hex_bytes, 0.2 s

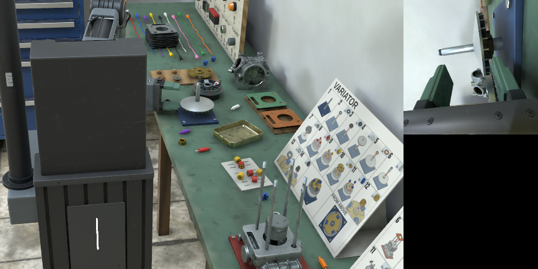R -35 881 1759, 100 0 -8, 0 100 -2, 58. Base. Camera 946, 3 50 87, 100 -6 0

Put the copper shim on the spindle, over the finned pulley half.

7447CB76F69D64F7308A7800800800
